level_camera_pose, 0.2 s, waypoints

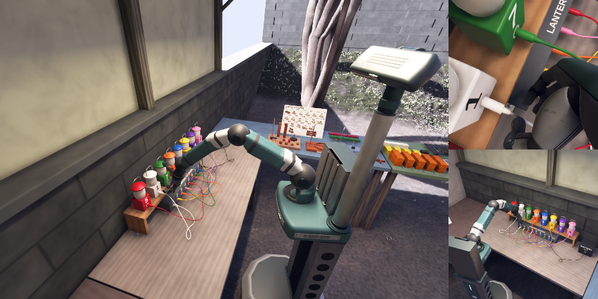R -318 839 923, -59 68 -43, 23 65 72, 11, tips 17 29 106, 17 65 107, 7 44 74. Base. Camera 1752, 1 51 86, 100 -2 0
R421710481441568457523565572011t500500500i500500500m500500500 B500500500

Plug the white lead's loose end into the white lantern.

R429704480442569456522565572011t499500500i499501501 B501500499
